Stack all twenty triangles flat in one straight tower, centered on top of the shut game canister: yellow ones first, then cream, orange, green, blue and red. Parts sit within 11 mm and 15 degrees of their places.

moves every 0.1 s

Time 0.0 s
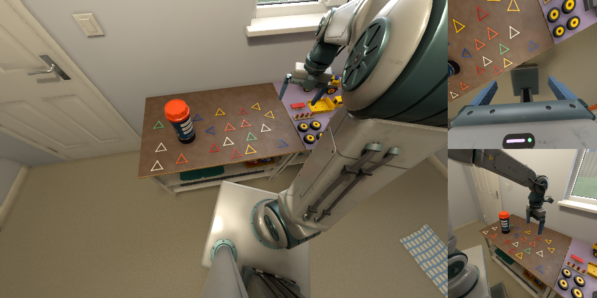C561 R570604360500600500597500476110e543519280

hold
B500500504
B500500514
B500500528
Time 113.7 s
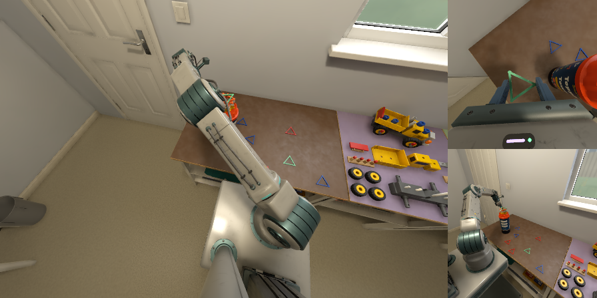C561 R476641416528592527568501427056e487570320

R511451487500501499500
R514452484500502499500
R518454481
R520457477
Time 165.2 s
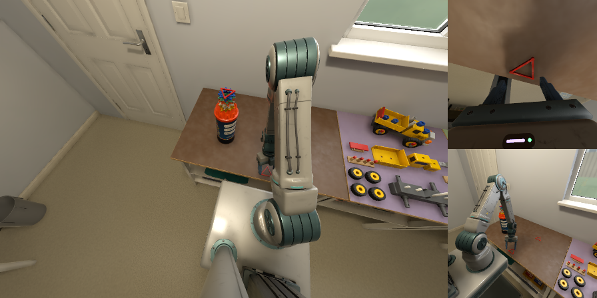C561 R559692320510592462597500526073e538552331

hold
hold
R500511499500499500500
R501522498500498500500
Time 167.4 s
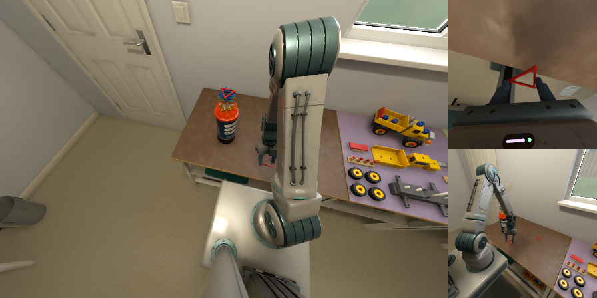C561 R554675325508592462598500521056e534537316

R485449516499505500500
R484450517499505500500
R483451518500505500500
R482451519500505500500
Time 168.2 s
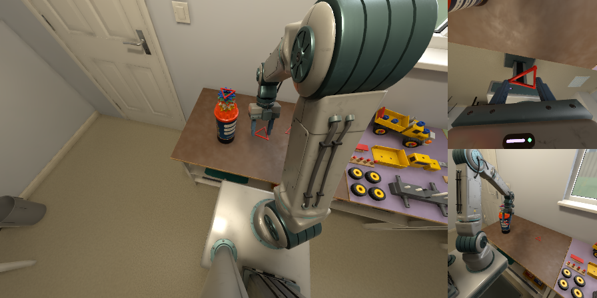C561 R538631342503592461600500506056e535524294

R475458527500505500500
R473460529500505500500
R471465531500505500500
R468469533500506500500
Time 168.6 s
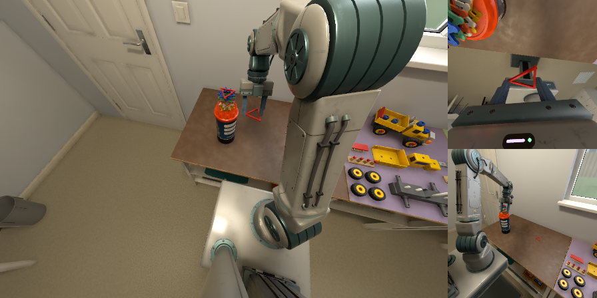C561 R527613353500592461600500499056e532525295

R466475536500506500500
R464481539500505501500e481519529
R463490541500505501500
R463497540500505500500
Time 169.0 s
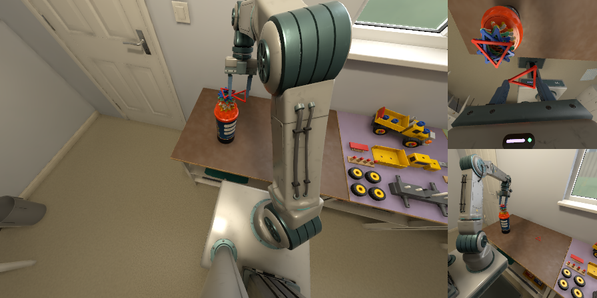C561 R512605369496592461600500491056e525532306

R468503534500504500500
R476507526500503500500
R485506516
R492504508500501501500
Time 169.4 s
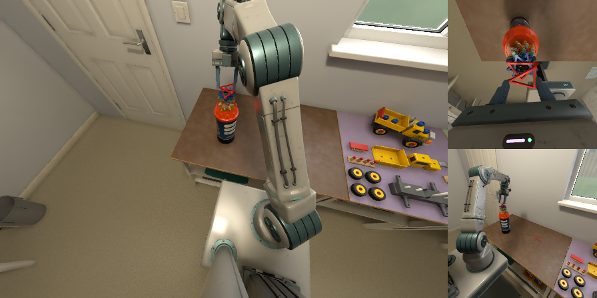C561 R502606380495592461599499487056e520542317

R497502503
R499501502
hold
R500500500
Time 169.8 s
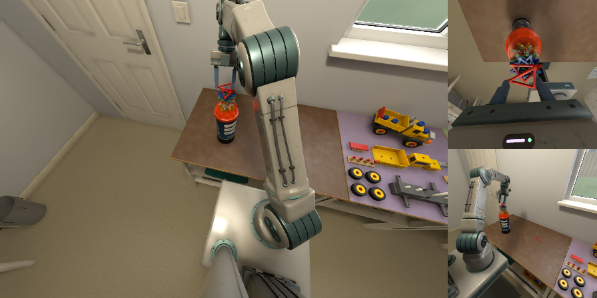C561 R501607381494592461599500486056e520543318

hold
hold
hold
R501507500
R501513499
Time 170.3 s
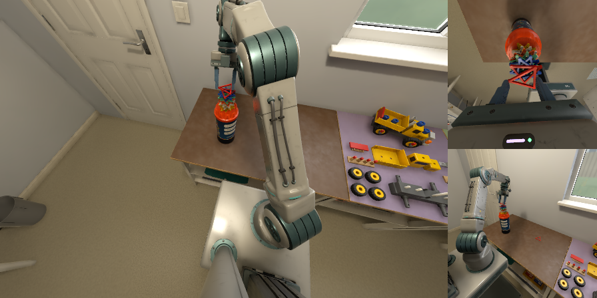C561 R501609381494592461599500486056e520543318

R501512499
R500507500500500500517
R500503500
hold
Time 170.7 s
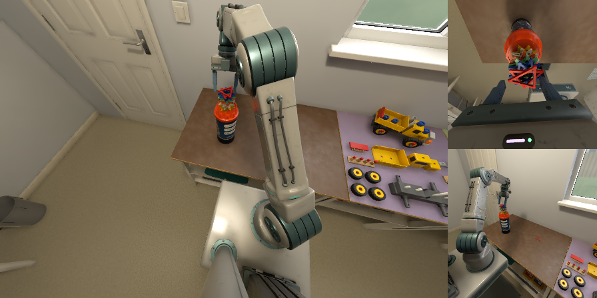C561 R501612381494592461599500486073e520543318

hold
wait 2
R500492500
R503485500
R518485501502499499500
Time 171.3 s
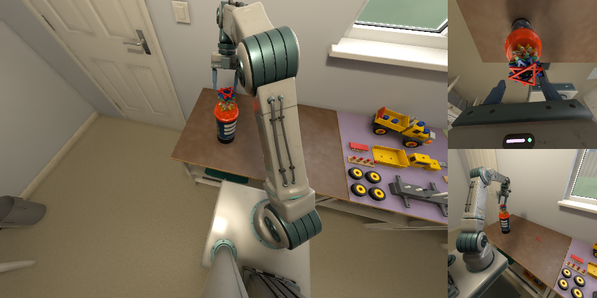C561 R501608381494592461599500486073e520543318

R535490503503498499500
R548494504504497500500
R554497505504495500500
R556500505504495500500
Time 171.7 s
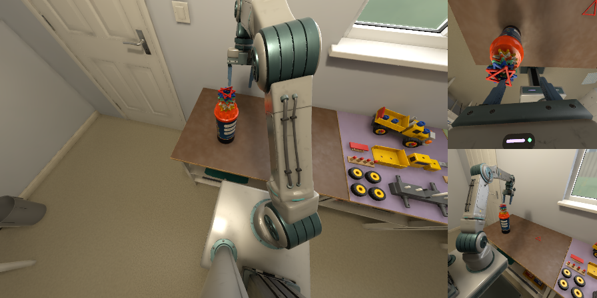C561 R519605383497594466600500491073e527538316

R557505505504495499500
R556511505504496499500
R554516505505496499500
R552522505505495500500e514501503
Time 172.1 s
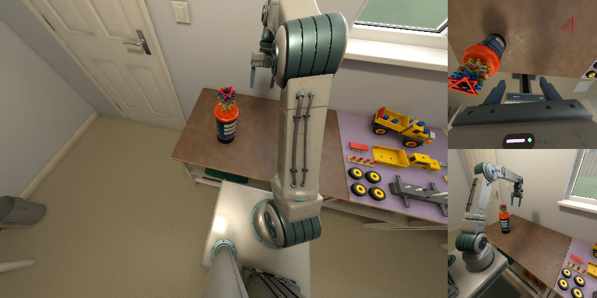C561 R543610385499596472600500497073e536537315

R550526505504495500500e513503506
R547531505504495500500e514505508
R544535505505495500500
R541538504505496500500
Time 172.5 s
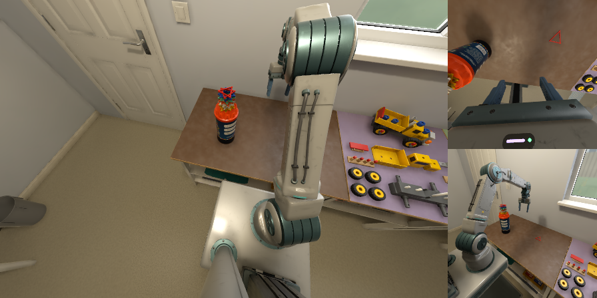C561 R563623387501597478600501505073e542539319

R539540504505496500500
R536543504505495500500
R534544504505495500500
R532546504504495500500
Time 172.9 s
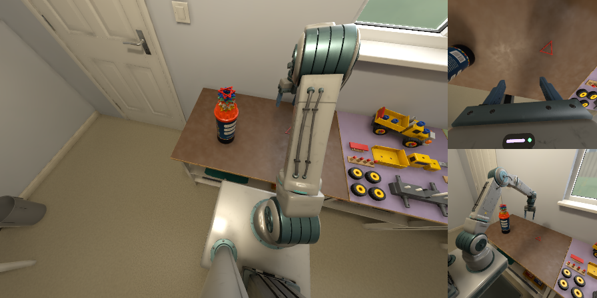C561 R579641389501599484599500512073e549544324

R530548503504496500500
R528549503505496500500
R528548503505495501500
R527549503505495501500
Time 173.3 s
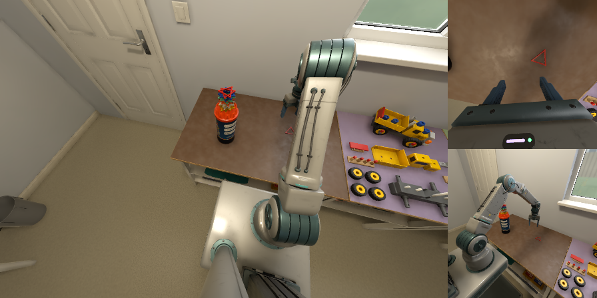C561 R590659390502599490599500517073e558553331

R526550503505496501500
R524550503505496501500
R523548503504495500500
R519541503504496500500e518527511
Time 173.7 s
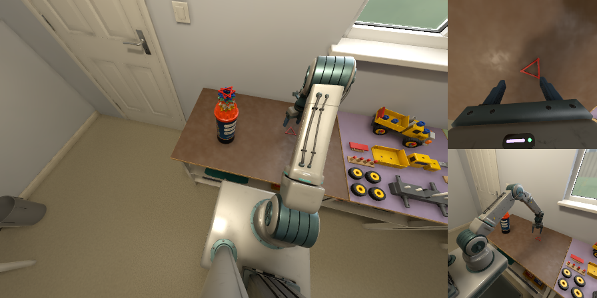C561 R602683391501600497597500525073e568565337

R515531502503497501500e514521507
R510519501502498500500e510514504
R505511500501499500500
R502504500
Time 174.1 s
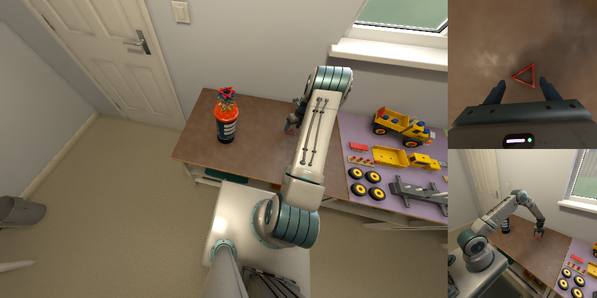C561 R606692392500600499596500528073e573572339

R501501500
hold
hold
hold
R500511500
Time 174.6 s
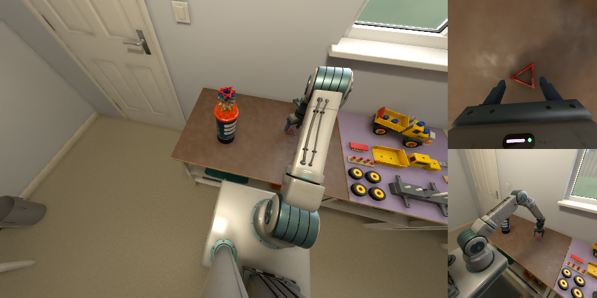C561 R607693392500600500596500528073e573572339

R500521500
R500521500
R500512501
R500505500
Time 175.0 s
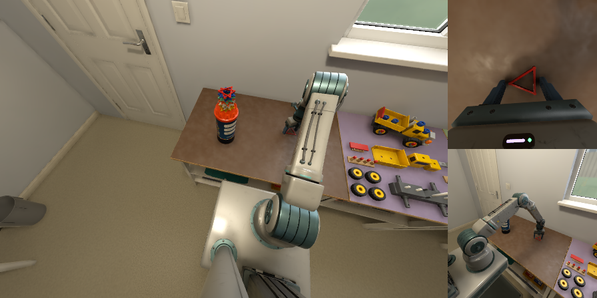C561 R607700392500600500596500528073e574577341

hold
hold
R500500500500500500477
hold
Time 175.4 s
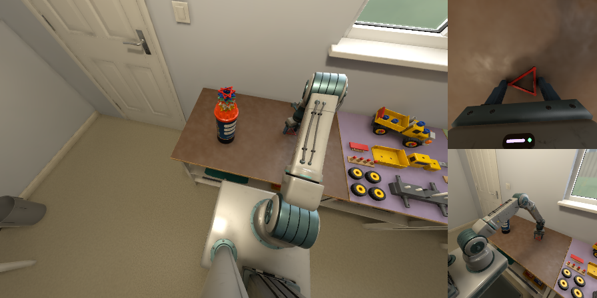C561 R607700392500600500596500528068e575577341

hold
hold
hold
R500500500500500500490
hold
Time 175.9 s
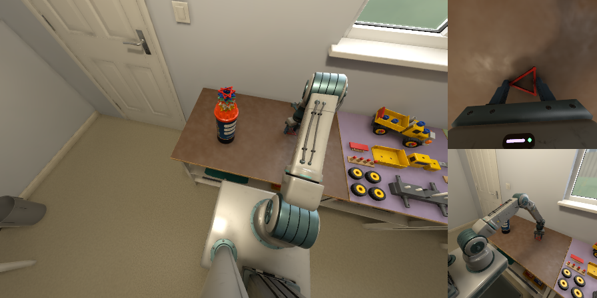C561 R607700392500600500596500528057e575578341

hold
R500490500
R498479499
R492469499
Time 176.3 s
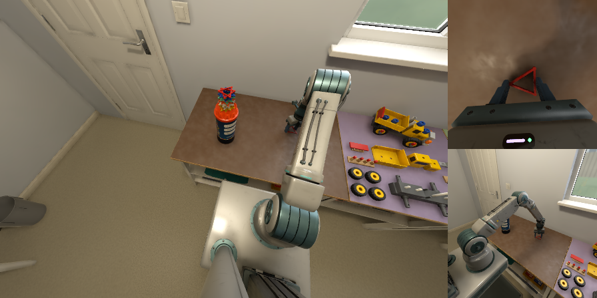C561 R606695392500600500596500528057e574574340

R485464498500499500500
R479457498500498500500
R475453497500497500500
R473451497
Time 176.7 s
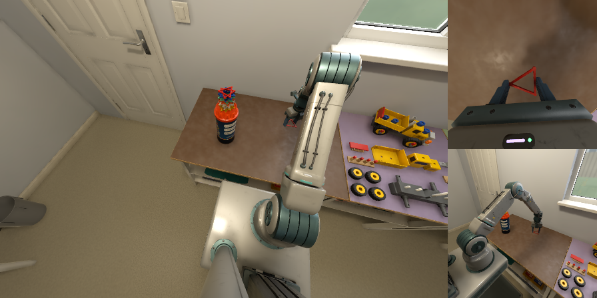C561 R597676391500600501595499531057e567560334

R472452497499498500500
R471452497499497500500e476469481
R470453497e476471479
R468454497500498501500e478473478
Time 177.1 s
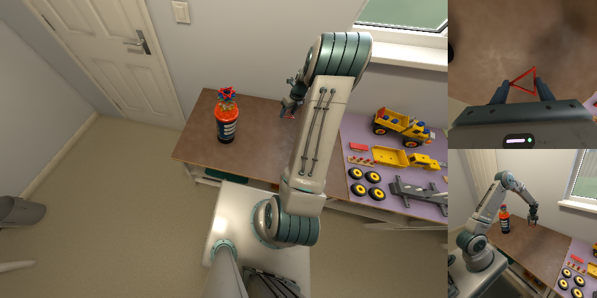C561 R586658390501600500594499534057e557547326

R468455496500497501500
R466455496500497500500
R465456497500498500500
R463458497499498500500
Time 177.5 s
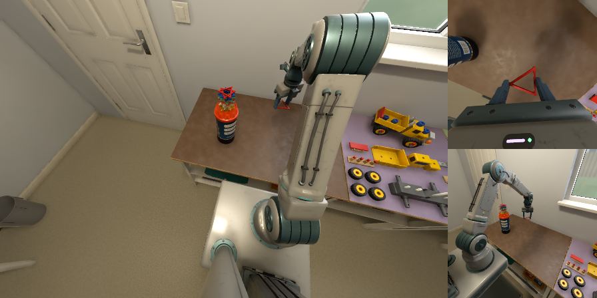C561 R570637388500600501593500537057e549536315

R462459496499497500500
R461460496500497500500
R459462496500498500500
R457465496500498501500
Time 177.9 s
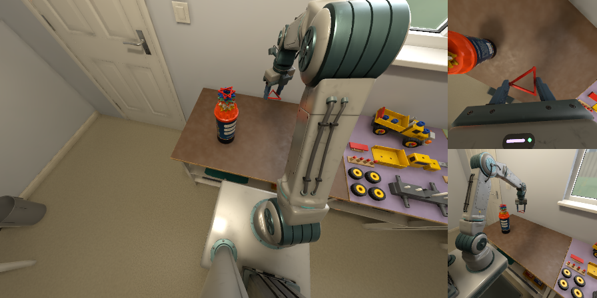C561 R553620386500600500591499540057e542530306

R455468496499497501500
R453470495499497500500
R451473495500498500500
R449479495500498500500
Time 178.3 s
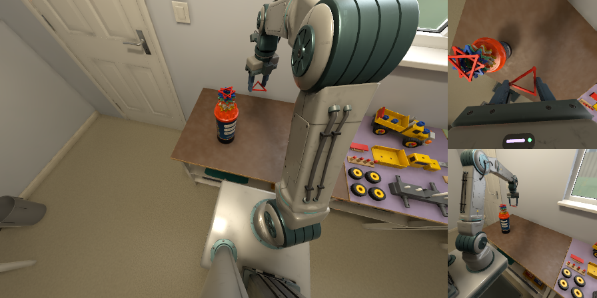C561 R532608384500600500590500544057e537527300

R448484495500497500500
R446492495500497500500
R446497495500498500500
R455503495500498500500
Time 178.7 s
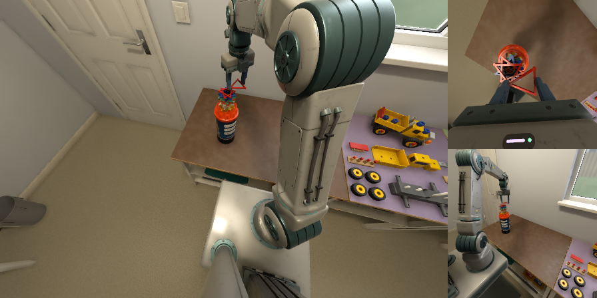C561 R510605382501600500588499547057e531527298

R466505496
R479505498500499501500
R488503499
R495502500
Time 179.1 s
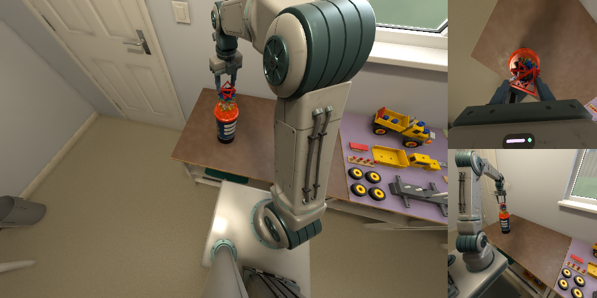C561 R502607381500600500588500548057e528528299

hold
R500500500
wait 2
R500506500
R500511501
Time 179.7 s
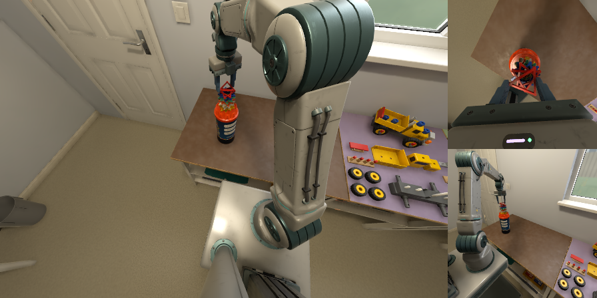C561 R501608381500600500588500548057e527528300

R500511500
R500507500500500500517
hold
hold
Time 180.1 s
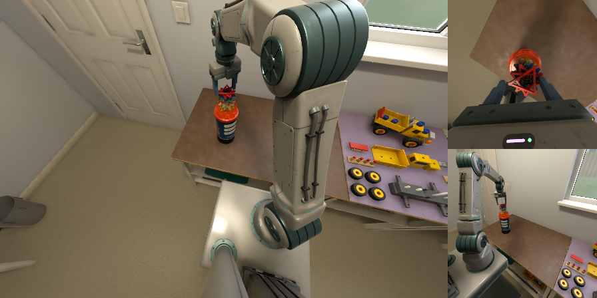C561 R501611381500600500588500548074e527529301

hold
hold
hold
R500492500
R501484499
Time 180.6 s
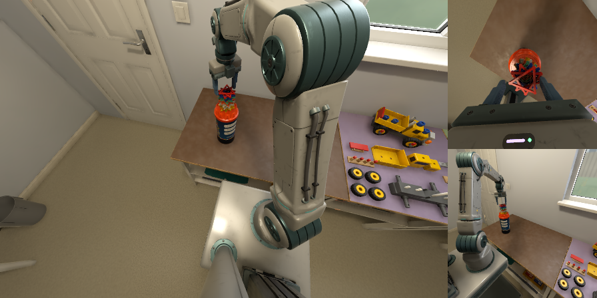C561 R501609381500600500588500548074e527528300

R502476497
R503471493
R505468485
R508469476
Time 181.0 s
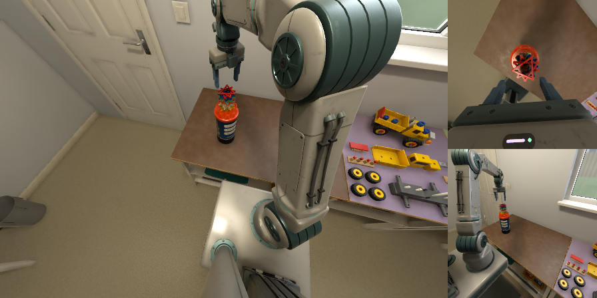C561 R503597377500600500588500548074e530526295

R511474468
R512479465
R511486470
R509493476
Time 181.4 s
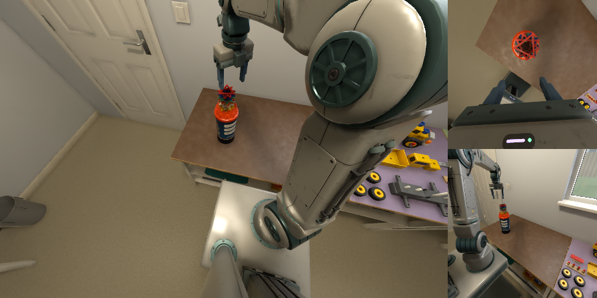C561 R508589364500600500588500548074e535520282

R506498485
R503499491
hold
hold
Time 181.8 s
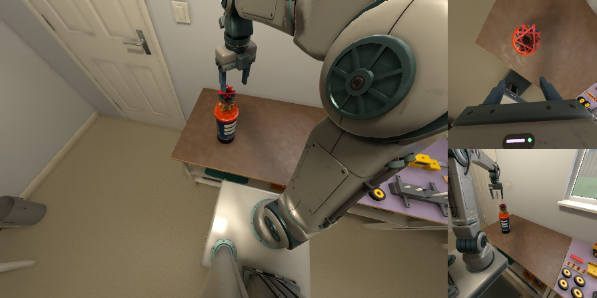C561 R509589360500600500588500548074e537519277

R500500500
hold
hold
hold
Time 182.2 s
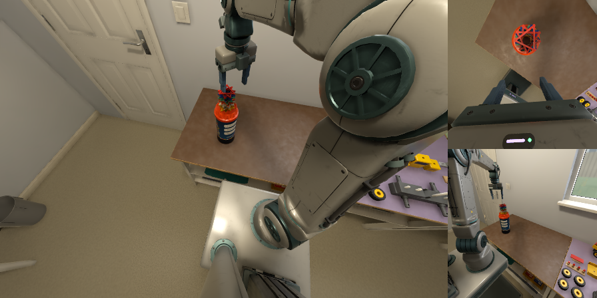C561 R509589360500600500588500548074e537519277

hold
hold
hold
hold
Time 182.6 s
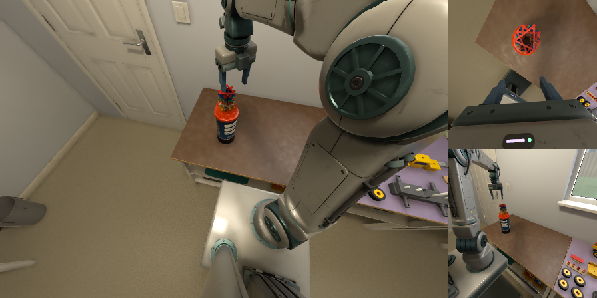C561 R509589360500600500588500548074e537519277

done
